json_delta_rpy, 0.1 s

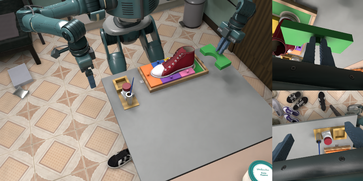R 449 -351 981, 0 0 -100, -100 -7 0, 110. L 460 265 886, 4 -39 -92, 99 12 -1, 11. Base. Camera 1120 -373 1647, -60 19 -77, 37 93 -6

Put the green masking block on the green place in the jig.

{"left": {"position": {"x": -19.6, "y": 1.7, "z": -14.8}, "rotation": {"roll": -0.1, "pitch": -0.3, "yaw": -1.8}, "grip": 0.00}}
